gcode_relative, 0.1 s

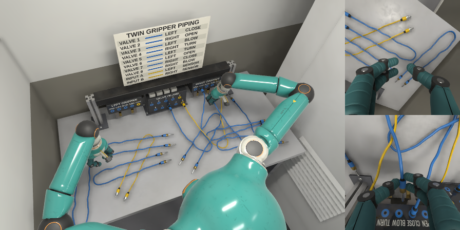R 410 -464 108, 27 -10 -96, 32 95 -1, 7, tips 0 -13 145, 12 10 147, -12 12 147. L 502 174 201, 0 0 -100, -1 100 0, 15, tips 0 17 146, 12 -16 146, -12 -15 147. Base. Camera 18 294 1128, 39 -43 -82, -72 -69 2

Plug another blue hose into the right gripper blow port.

T1 G91 G1 X3.1 Y-1.5 Z19.1 A-1.5 B-4.2 C-2.8 S0.0
